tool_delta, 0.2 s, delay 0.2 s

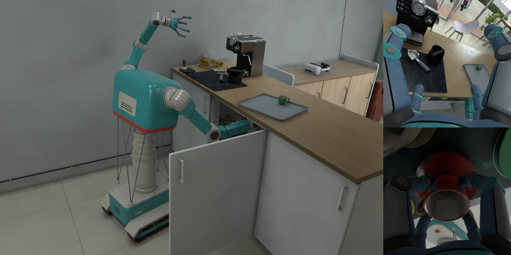R 422 1096 1943, 3 100 2, -68 3 -74, 44, tips 0 -29 122, 28 0 123, 0 28 123, -29 0 122. L -21 371 2364, 95 24 20, 28 -95 -17, 120, tips 0 67 123, 66 0 123, 0 -66 123, -67 0 123. Base. Camera 1618, 1 43 90, 100 -3 0

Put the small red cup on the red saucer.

R500499503497499500486t500514494i481497493m500483494r519497493 L500500500500500500501t500500500i500500500m500500500r500500500
